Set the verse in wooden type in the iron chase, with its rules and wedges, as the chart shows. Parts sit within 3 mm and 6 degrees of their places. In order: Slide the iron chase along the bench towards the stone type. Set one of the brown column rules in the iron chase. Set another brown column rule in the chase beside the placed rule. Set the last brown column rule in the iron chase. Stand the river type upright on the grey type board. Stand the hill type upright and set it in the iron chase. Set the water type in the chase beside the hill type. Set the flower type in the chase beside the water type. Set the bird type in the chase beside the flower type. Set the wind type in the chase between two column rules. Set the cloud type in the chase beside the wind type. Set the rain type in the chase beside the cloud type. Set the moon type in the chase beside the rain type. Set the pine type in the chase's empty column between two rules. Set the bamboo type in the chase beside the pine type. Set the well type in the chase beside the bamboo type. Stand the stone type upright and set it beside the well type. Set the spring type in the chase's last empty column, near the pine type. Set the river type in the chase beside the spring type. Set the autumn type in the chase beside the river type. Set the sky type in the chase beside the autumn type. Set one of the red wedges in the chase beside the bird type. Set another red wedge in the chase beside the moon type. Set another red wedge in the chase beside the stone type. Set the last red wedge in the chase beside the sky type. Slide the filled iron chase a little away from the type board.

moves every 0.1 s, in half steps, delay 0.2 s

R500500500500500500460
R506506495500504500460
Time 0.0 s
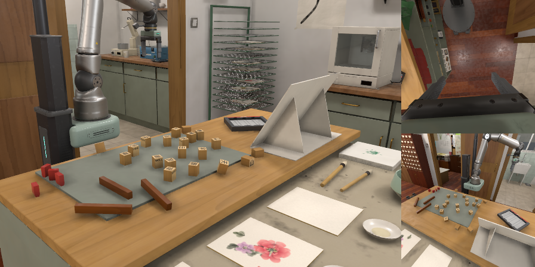C518 R440550725500600500427500568110e393474650

R516514488500510500460
R537526471500524500462
R559538452500538500500
R575542438500548500500
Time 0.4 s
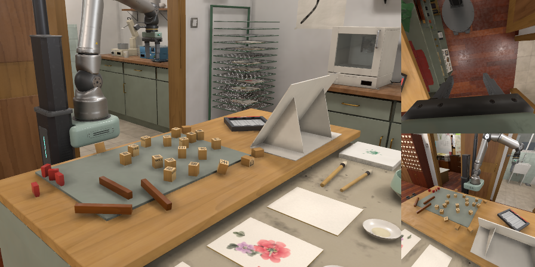C518 R443553723500600500431500573056e393474649

R583544432500554500500
R588544429500558500500
R590544428500558500500
R589544427500558500500
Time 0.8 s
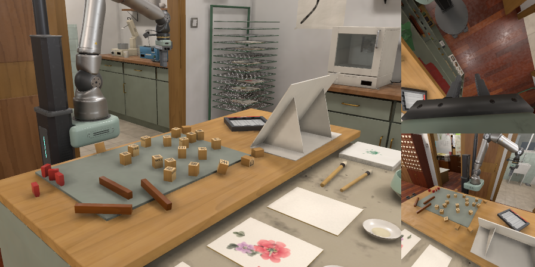C518 R460562709500600500463500593032e397474649

R589544427499558498500
R590542428499558498500
R590542428500556500500
R590544428500556500500
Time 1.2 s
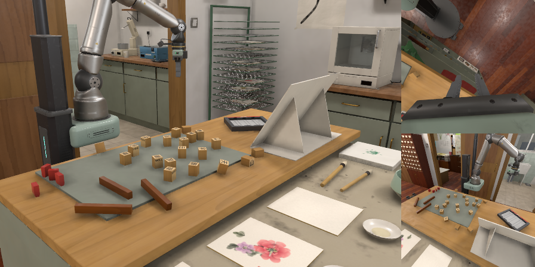C518 R480572692500600500508500600032e405476652

R587544428499558498500
R587544428499558498500
R590544428499558498500
R590544428500558500500
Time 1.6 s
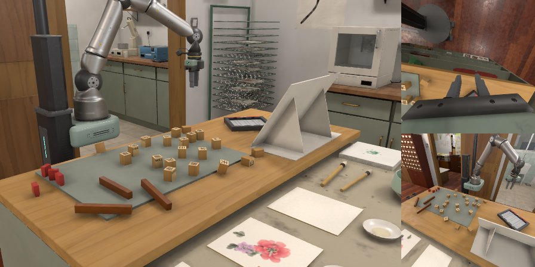C518 R499582675500600500551500586032e419482657

R590542428502558499500
R590542428499556498500
R588544429499556498500
R580546435499552498500
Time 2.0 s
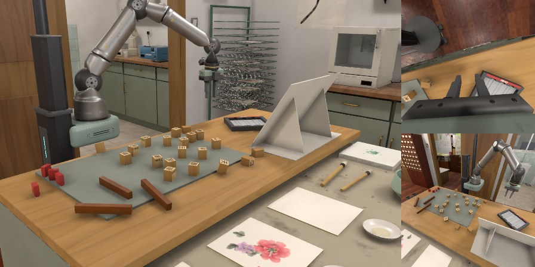C518 R519592659499600500584500555032e436492659

R568546443499544498500
R548542462500532500500
R525536479502516499500
R512524492501506497500
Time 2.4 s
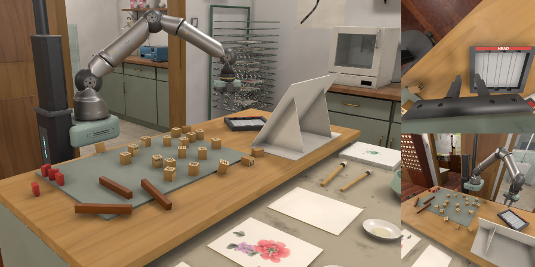C518 R536602645499600500598501521032e452505658

R504510498499502498500
hold
R500500500500500500500
hold
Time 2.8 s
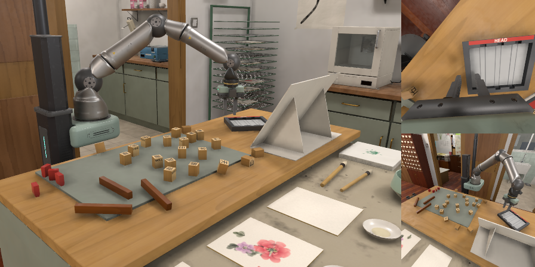C518 R538606643500600500599500515032e457510657

hold
R498504501
R499518503
R501530506
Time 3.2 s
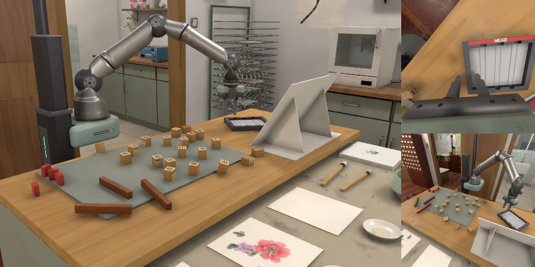C518 R538606643500600500599500515032e457510657

R502532504
R501530502
R500528500
R500526500
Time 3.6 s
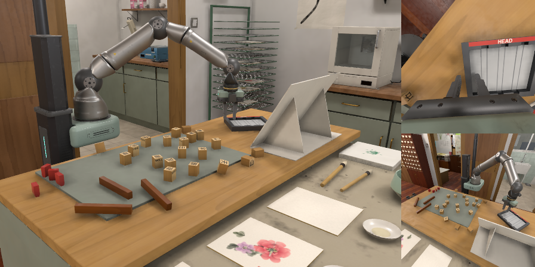C518 R538612644500600500599500515032e458512657

R500514500
hold
R500500500
hold
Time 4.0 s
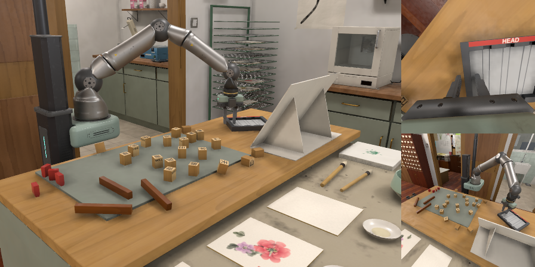C518 R538617644500600500599500515032e460515658

R500500500500500500468
hold
hold
hold
hold
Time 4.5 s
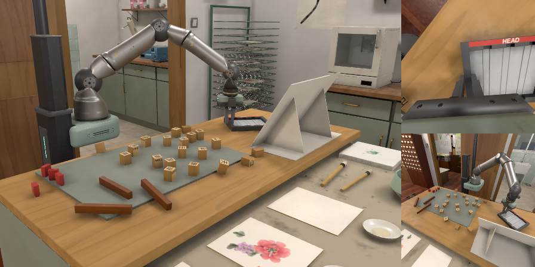C518 R538617644500600500599500515016e460515658

hold
R489500501
R477500502
R453500503
R428500503
R413500504
R419498503
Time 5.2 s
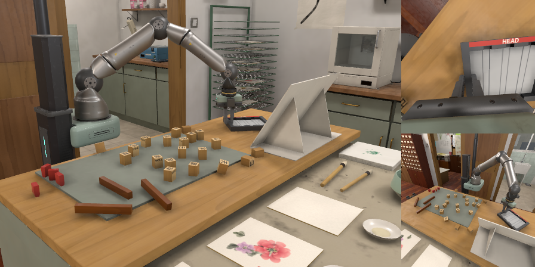C518 R536617644503600500599497515016e457511658

R433498503
R448498503
R468496502
R483496501
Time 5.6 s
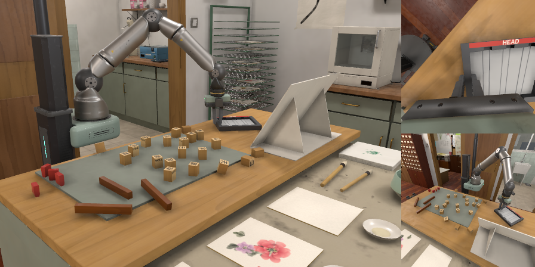C518 R524617645503600500599497514016e450504659

R491496500
hold
hold
R498498501500500500500
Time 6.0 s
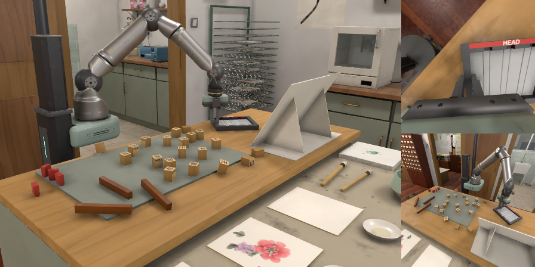C518 R521617645501600500599499514016e450504660

hold
hold
hold
R500500500
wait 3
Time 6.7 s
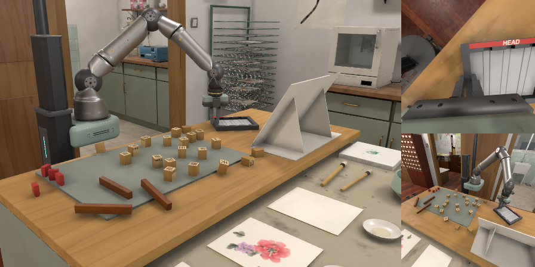C518 R521617645501600500599499514016e450504660

R500500500500500500518
hold
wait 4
R496480500501498502500
R493456499
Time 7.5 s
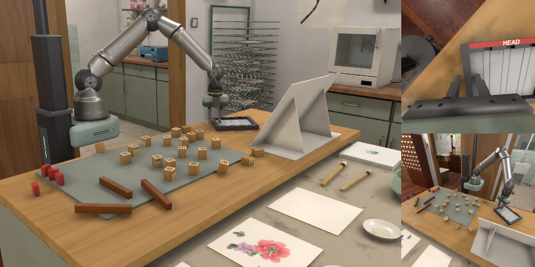C518 R521617645501600500599499514034e450504660

R494440496500498500500
R492436488
R482456467500496500500
R471480443500494500500
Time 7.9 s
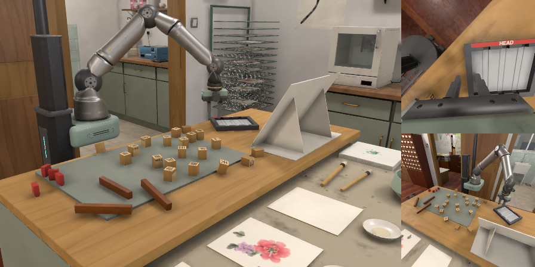C518 R520609644500600500599500515034e446500659

R461494419500490500500
R453498401500488500500
R447500392500488500500
R448502394498488501500
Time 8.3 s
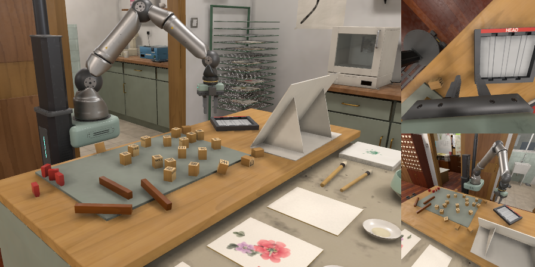C518 R514603633500600500598500520034e441493653

R448500394498488501500
R447500392501488502500
R447500392501488502500
R448500394500488500500
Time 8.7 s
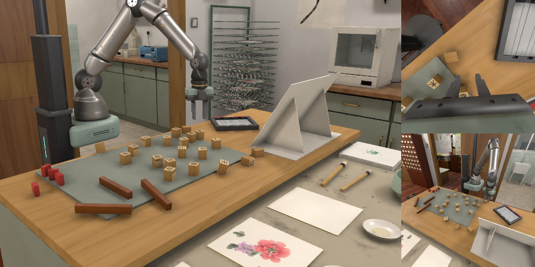C518 R502603609501600500595500530034e437489641

R448500394498488501500
R447500392498488501500
R447500392500488500500
R447500392500488500500
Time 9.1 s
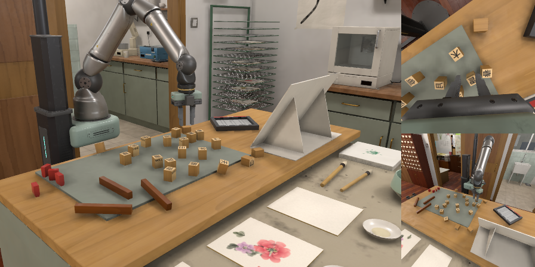C518 R489603585500600500592500539034e435487630

R448500394500486500500
R448500394500486500500
R448500394498488501500
R449500393498488501500
